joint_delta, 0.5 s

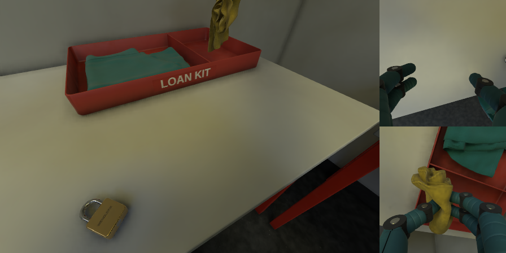R joints 110 87 -113 89 111 -64 5, 494 -444 1005, 17 4 -98, 97 19 17, 6, tips 0 -10 144, 12 13 146, -12 13 146. L joints 60 64 -38 118 82 -97 119, 425 219 987, 15 -10 -98, -52 -85 1, 78, tips 0 48 146, 12 -47 147, -12 -47 147. Torso joints 486. Base. Head -40 45. Camera 170 -52 1046, 54 -46 -71, -64 -77 0

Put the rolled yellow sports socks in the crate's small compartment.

R447432506335531498552494t500517492i500486495m500484493 L500500500500500500500501t500500500i500500500m500500500 B500500500
